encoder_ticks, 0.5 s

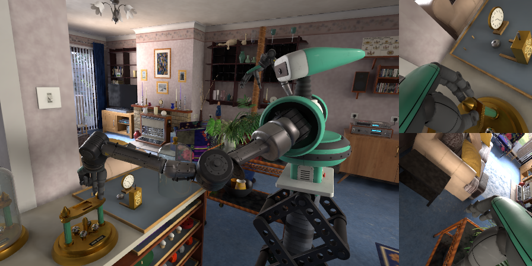R joints 95 75 -31 99 -97 115 -163, 380 -426 1322, -1 -1 -100, 100 -1 -1, 96, tips 15 -12 123, 21 106 124, 4 106 125, -13 107 122, -28 104 102. L joints 50 53 -9 53 72 -80 -51, 552 547 961, 0 0 -100, -89 46 0, 21, tips 17 -28 124, 24 -64 125, 6 -65 125, -10 -40 60, -22 -40 54. Torso joints 287. Base. Camera -65 957 1332, 49 -84 -22, -86 -51 4
3131,2904,1701,3170,949,3360,197,96,15,-12,123,21,106,124,4,106,125,-13,107,122,-28,104,102,2613,2655,1944,2650,2871,1140,1465,21,17,-28,124,24,-64,125,6,-65,125,-10,-40,60,-22,-40,54,287,0,0,2048

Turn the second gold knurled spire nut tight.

3131,2903,1701,3169,949,3361,197,96,15,-12,123,21,106,124,4,106,125,-13,107,122,-28,104,102,2426,2664,1991,2959,2480,1201,2310,23,16,-27,124,24,-66,125,6,-66,125,-10,-39,63,-21,-40,58,287,0,0,2048
